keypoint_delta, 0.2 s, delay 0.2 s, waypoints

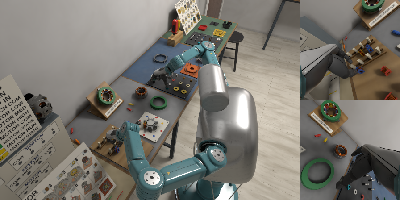R 59 938 1071, 0 100 0, -87 0 50, 72, tips 16 -12 123, 15 106 124, 6 43 74. L -181 982 638, 0 100 0, 92 0 -38, 14, tips 15 -27 124, 15 -67 126, 6 -44 74. Base. Camera 1062, 0 71 70, 100 0 0

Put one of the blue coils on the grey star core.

R500500501504500496496500500t500501500i500501500m500500500 L500529501497499501506499496t500496500i500505500m500500500 B500499500
